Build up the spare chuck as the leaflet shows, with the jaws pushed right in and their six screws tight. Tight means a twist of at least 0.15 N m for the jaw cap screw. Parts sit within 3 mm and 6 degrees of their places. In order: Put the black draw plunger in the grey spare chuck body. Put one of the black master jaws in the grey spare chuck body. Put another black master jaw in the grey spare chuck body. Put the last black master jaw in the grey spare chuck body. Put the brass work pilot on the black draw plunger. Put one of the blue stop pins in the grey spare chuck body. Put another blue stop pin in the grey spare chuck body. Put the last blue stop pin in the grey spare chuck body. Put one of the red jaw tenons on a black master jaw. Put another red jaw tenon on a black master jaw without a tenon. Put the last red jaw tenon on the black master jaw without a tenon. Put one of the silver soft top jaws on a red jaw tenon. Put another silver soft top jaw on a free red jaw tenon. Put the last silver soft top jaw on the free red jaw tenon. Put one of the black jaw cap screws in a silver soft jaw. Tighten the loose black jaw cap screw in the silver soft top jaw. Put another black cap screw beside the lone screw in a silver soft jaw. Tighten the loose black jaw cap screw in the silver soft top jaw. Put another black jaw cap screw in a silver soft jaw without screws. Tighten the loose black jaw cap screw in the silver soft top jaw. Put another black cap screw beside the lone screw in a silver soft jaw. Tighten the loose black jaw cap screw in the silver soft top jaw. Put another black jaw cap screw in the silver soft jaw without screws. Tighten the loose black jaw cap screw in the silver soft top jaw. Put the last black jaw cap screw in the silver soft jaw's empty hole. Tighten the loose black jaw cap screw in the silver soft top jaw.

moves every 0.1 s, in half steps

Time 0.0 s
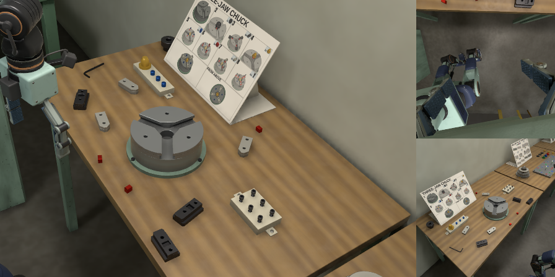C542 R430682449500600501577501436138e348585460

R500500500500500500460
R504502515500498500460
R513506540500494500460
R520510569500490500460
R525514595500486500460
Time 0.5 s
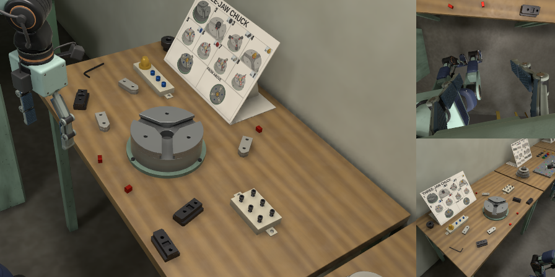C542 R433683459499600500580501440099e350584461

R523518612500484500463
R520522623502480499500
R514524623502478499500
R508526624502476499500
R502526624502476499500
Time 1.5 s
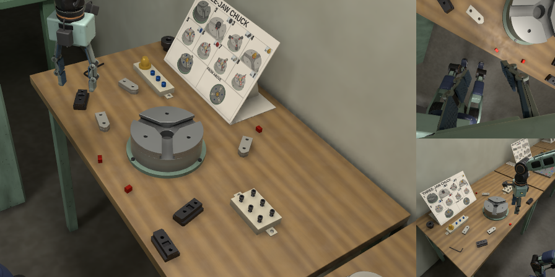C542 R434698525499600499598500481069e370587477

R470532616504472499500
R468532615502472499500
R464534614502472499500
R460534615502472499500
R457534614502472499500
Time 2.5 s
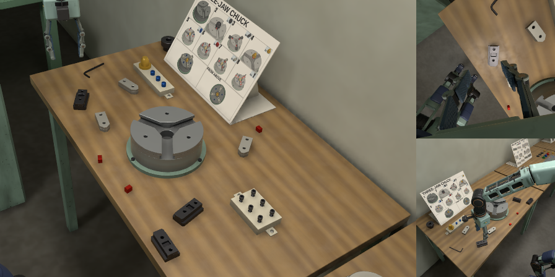C542 R412716586499600499594501533069e384605512

R458540609502476499500
R458542609502476499500
R459546607502478499500
R459550607504478499500
R464556600504480499500
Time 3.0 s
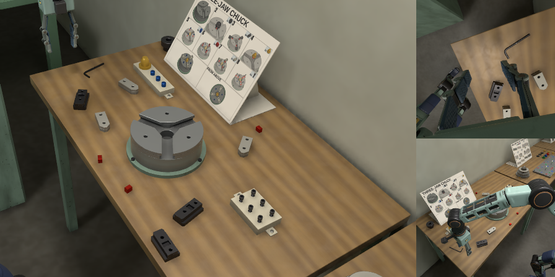C542 R401729615500600499585501552069e383626533

R467560590502484499500
R474560570502486499500
R485554542502490499500
R495534518
R502516506
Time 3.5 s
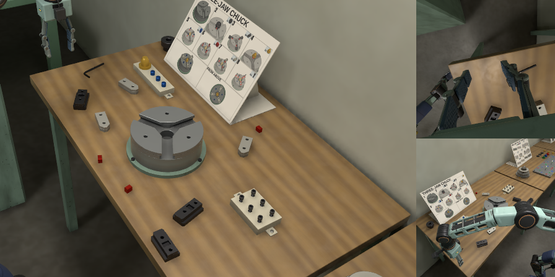C542 R396742628499600499580501560069e380648546

R502502501
R502498499502500499500
hold
hold
B503501498
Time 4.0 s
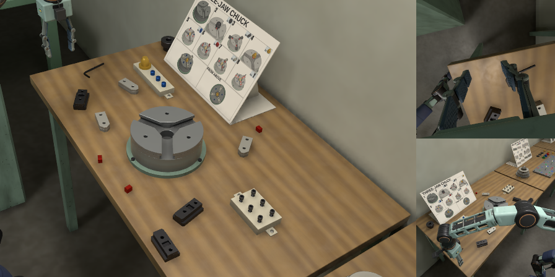C542 R396742628500600500580500560069e380648545

B511503494
B523506488
B534508482
B544511476
B551512473
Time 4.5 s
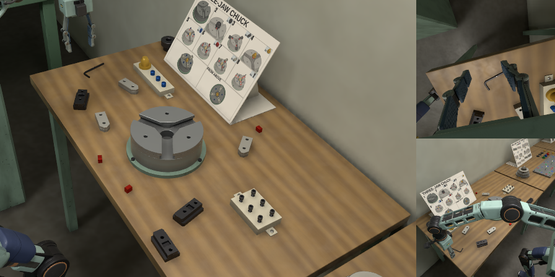C542 R414741640500600500584500555069e391647556

B558514469
B561514467
B564515466
B563514466
B561514467
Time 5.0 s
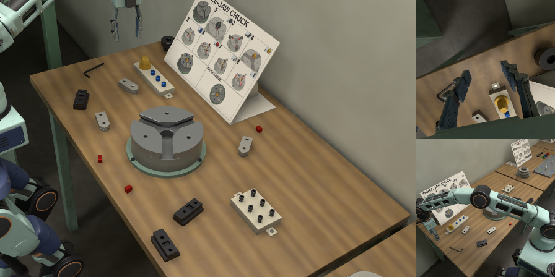C542 R453742661500600500590500544069e419648580

B557513469
B551512472
B543510476
B533508482
B522506488
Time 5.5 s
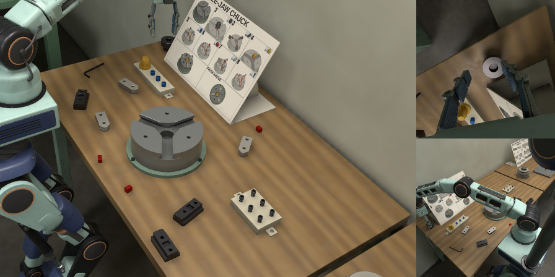C542 R482742672499600500593501536069e443648596

B511503494
hold
hold
hold
hold
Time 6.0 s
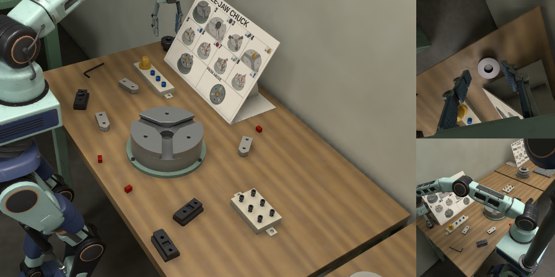C542 R484742673500600500594500535069e445648597

hold
hold
R505514496500500500503
R509528495500502500494
R509532495
R506524498
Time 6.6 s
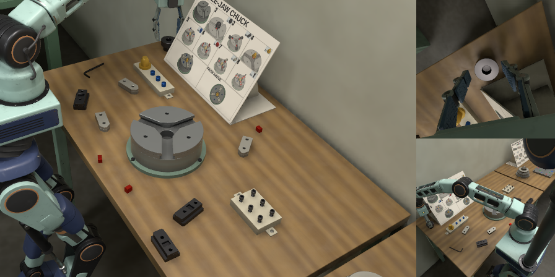C542 R486746672500600500594500534066e446650598

R502512499
R502506499
hold
R500500500500500500478
hold
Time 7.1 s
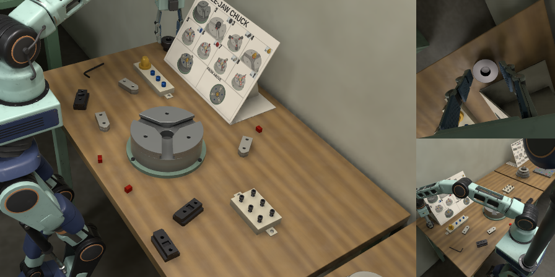C542 R486748672500600500594500534057e447651598

hold
hold
hold
hold
R500474500
R497446497
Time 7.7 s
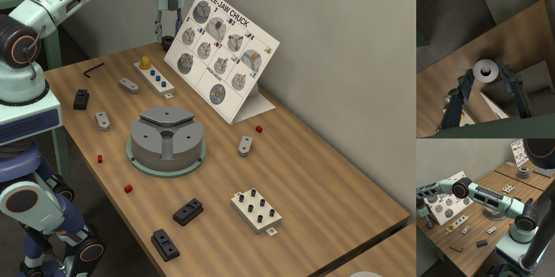C542 R486747672500600500594500534055e446650598

R493410490
R483392476
R468400453
R453422428
R448454404
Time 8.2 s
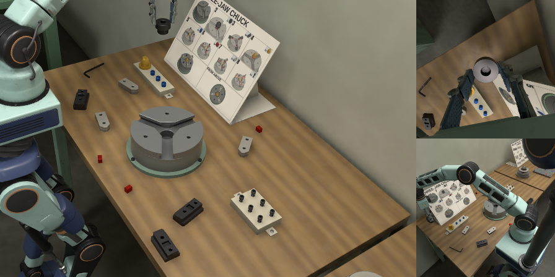C542 R479724662500600501594499534055e442625587

R451478393
R467494384
R485496380
R501496377
R509496377
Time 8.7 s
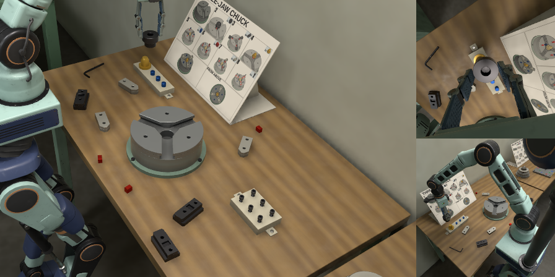C542 R472722631500600501594499534055e436604566

R515496377
R518496381
R522498379
R525496381
R528496378
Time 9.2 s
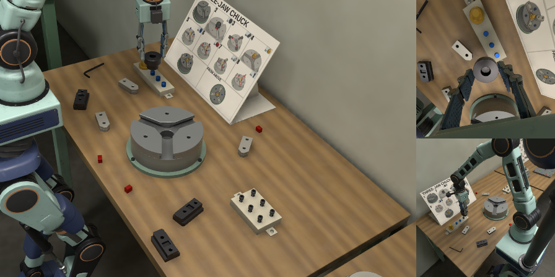C542 R477722598500600501594500534055e432595549

R530496379
R530498379
R531496381
R531496381
R528496380
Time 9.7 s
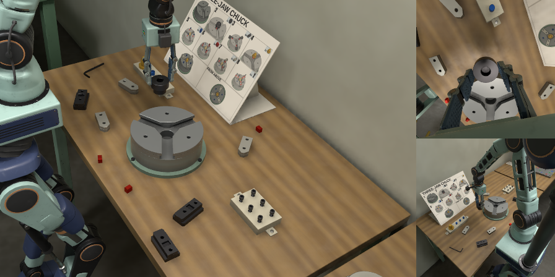C542 R485722566500600501594500534055e429591536

R529498382
R529500382
R527508390
R524520408
R515534444
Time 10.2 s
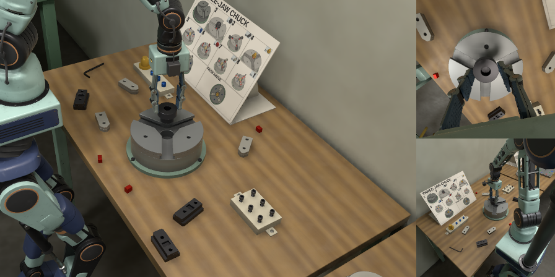C542 R492725536500600501594500534055e431592526

R506540476
R501524496
R498506501
hold
hold
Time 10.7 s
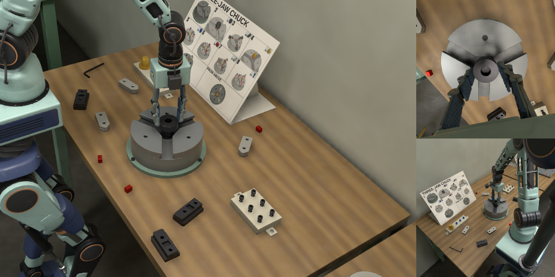C542 R493731533500600501594500534055e436594525

hold
R499500498
R496502495
R494504493
R497504497
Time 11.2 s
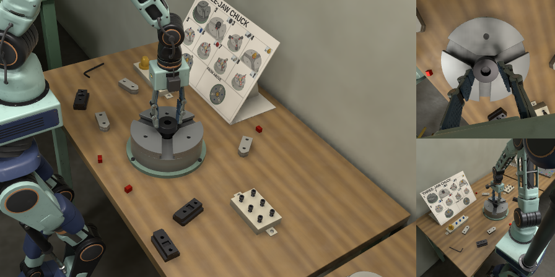C542 R492732532500600501594500534055e436594525

R500506500
R500506500
R500506500
R498506501
R500508500501500502500
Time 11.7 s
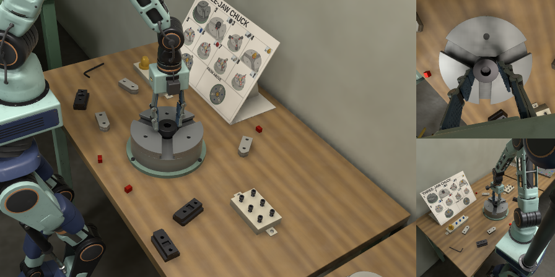C542 R492735532500600501594500534055e438595525

R500506500
R500504500
hold
hold
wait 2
R500500500500500500515
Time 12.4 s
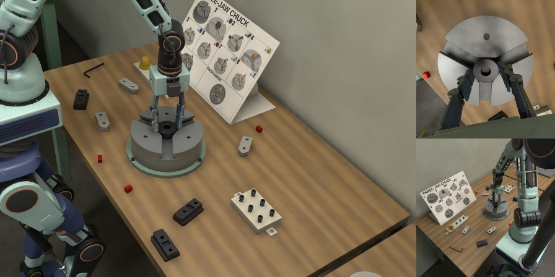C542 R492736532499600501594501534055e440596525

R500500500500500500507
hold
hold
R499498498
R504482491500508500500
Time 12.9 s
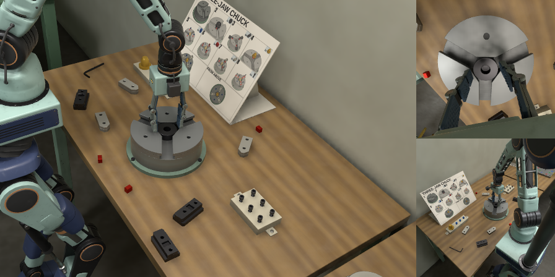C542 R492735532499600501594501533062e440596525

R510464476500518500500
R526464445500538500500
R542476413500558500530
R551490392500574500500
R552498388500582500500
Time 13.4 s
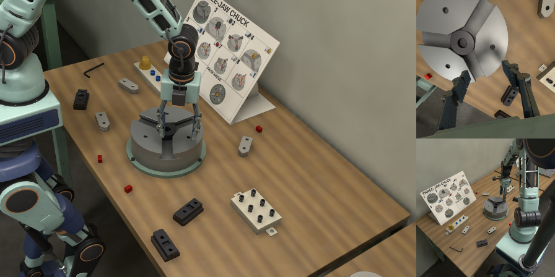C542 R502729512499600501599501484079e439596521

R551510386498588501500
R552526390498588501500
R543554409498580501500
R532574431498570499500
R518572460498550499500
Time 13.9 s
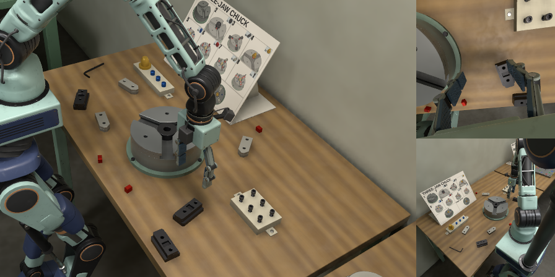C542 R513741487499600501562502422092e455608514

R507558481499532498500
R501532496499516498500
R502512499
hold
R501500502
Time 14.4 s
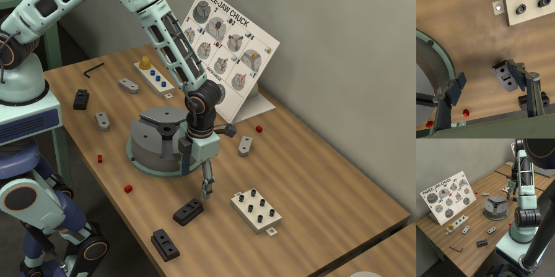C542 R514747486499600501554501416092e460613512

B499499500
B494496500
B484490499
B472482499
B461475499
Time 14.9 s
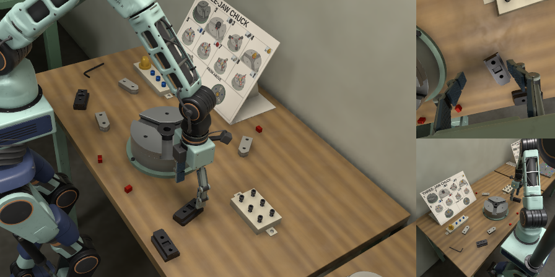C542 R510747477499600501554501416092e457613505

B455470498
B452468498
B453469498
B458473498
B466478499
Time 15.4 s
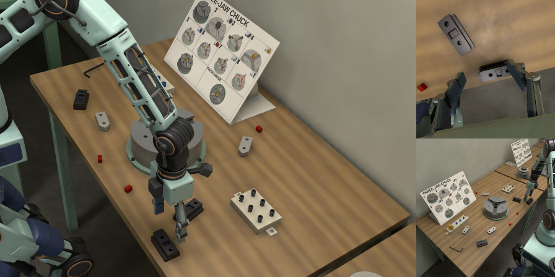C542 R498747449500600501553501415092e445613478

B477485499
B489492499
hold
hold
hold
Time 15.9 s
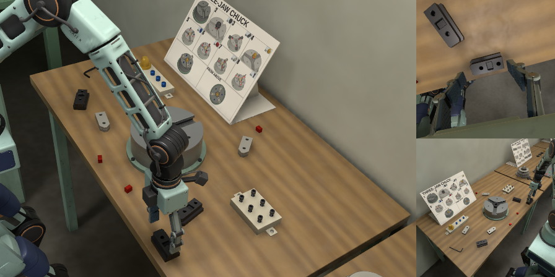C542 R496747444500600501553501415092e442613470

hold
hold
hold
R504516499500500500503
R506530498500500500493
R506534498
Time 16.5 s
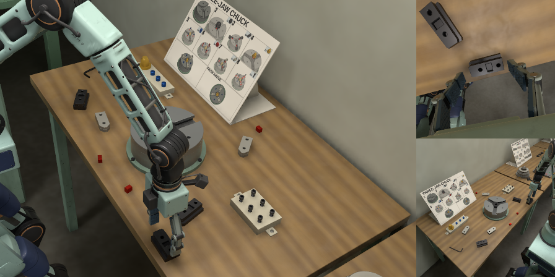C542 R497750444499600501553501415093e444615470

R502526499
R500516500
hold
hold
R498500501500500500479
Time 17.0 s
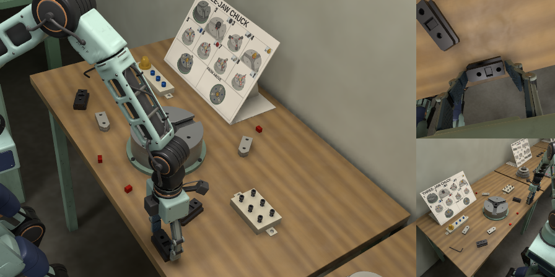C542 R497754444499600501553501415085e446618469

hold
R500500500
hold
hold
hold
hold
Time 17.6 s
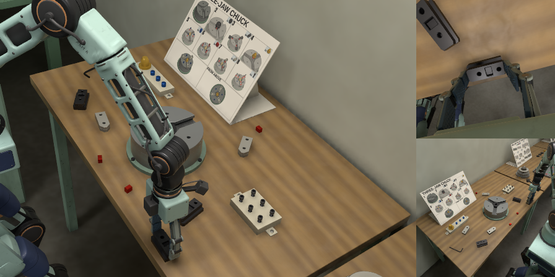C542 R497754444499600501553501415077e446618469

R501476502500504500500
R500448508500508500500
R500422529499516498500
R497416555500522500500
R497432584500526500500
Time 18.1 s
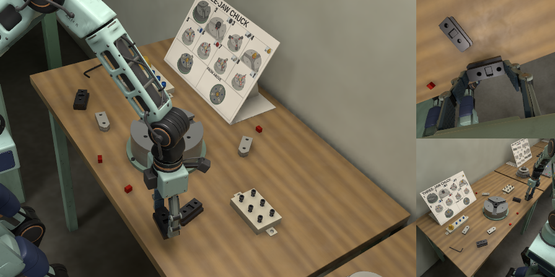C542 R497738452500600501541501409077e439609476

R494454604501530502500
R491478615501532502500
R494492618500532500500
R495500614500528500500
R493504602502524501500
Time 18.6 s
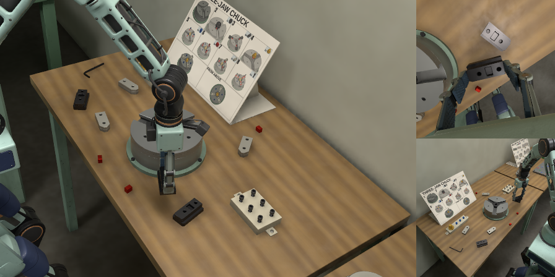C542 R495735482500600500514500401077e433604493

R493512579502518501500
R495516549500510500500
R498510523500504500500
hold
hold
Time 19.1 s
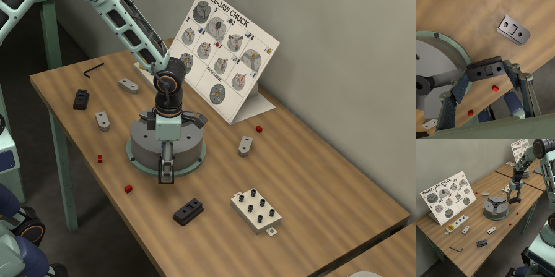C542 R494738492499600500507501400077e434605500

hold
hold
R501498504
R505498509501502498500
R503498512
R501496510
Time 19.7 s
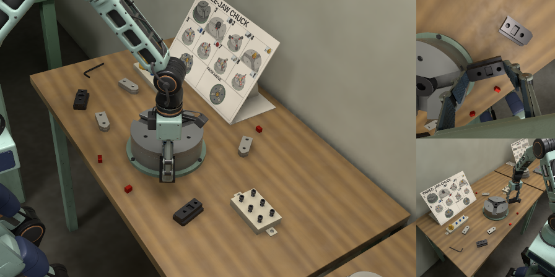C542 R495738493500600501506501400077e434605500

R499496511
R499496513
R499498511
R499500511
R499502511
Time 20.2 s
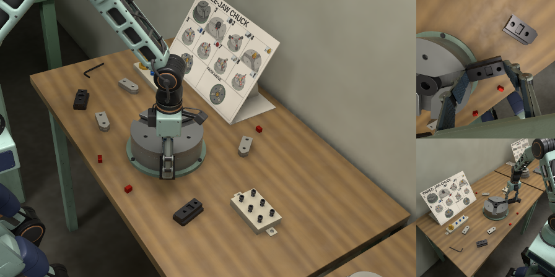C542 R495738496500600501506501400077e434605501

R499498511
R500496508
R499496504
hold
hold
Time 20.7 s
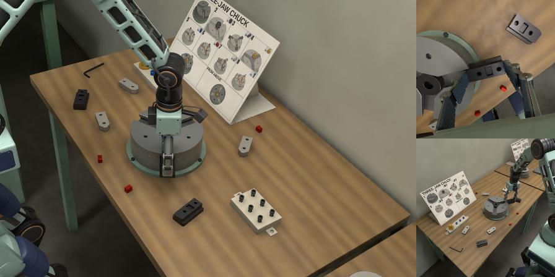C542 R495738498500600501506501400077e433605502

hold
R499496513
R497496528
R497496540
R497496547
R495496543
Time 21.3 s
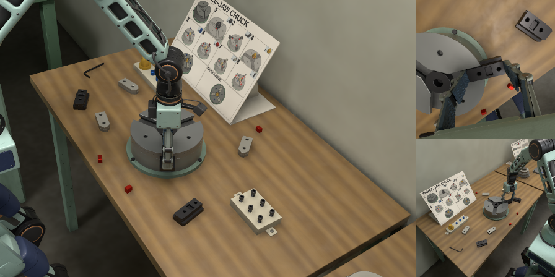C542 R494738505500600501506501400077e433605506

R498498536500500500514
R497498519500500500506
R500498506
hold
R500502500502500499500
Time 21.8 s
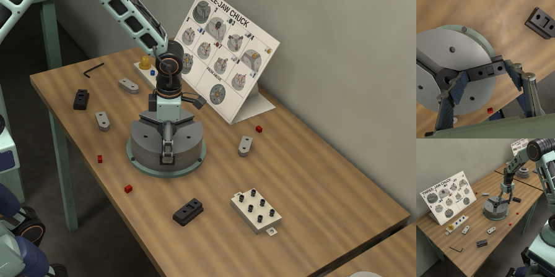C542 R494738510500600501506501400084e432606508

R498496499506500500500
R498490501511500501500
R499492513
R499496525
R498500530
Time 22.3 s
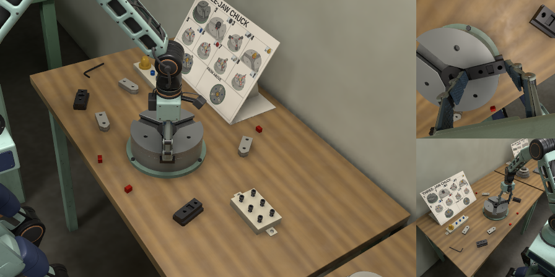C542 R494737513500600506506506400084e432605506

R499500519
R498500509
R499500504502500499500
hold
hold
